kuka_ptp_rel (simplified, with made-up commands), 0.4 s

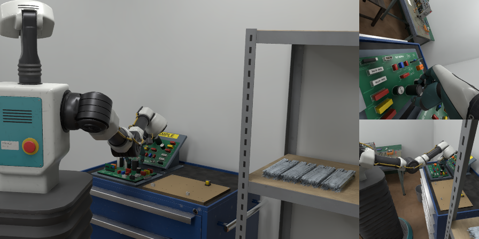R joints 56 7 51 43 -89 -94, 661 -190 44, 34 1 -94, 2 100 1, 22, tips 15 21 124, 15 73 126, 6 43 72, -10 40 64, -21 39 57. Torso joints 452. Base. Camera -1264 -537 590, 98 8 -18, 8 -100 3

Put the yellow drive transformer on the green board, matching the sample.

PTP_REL {A1 0.22, A2 0.05, A3 1.24, A4 0.01, A5 -1.11, A6 0.95}
GRIP(21.5)
SET_middle({middle_x 0.7, middle_y -0.3, middle_z 1.0})
SET_ring({ring_x 0.1, ring_y 0.1, ring_z 1.5})
SET_little({little_x -0.2, little_y 0.1, little_z 1.0})
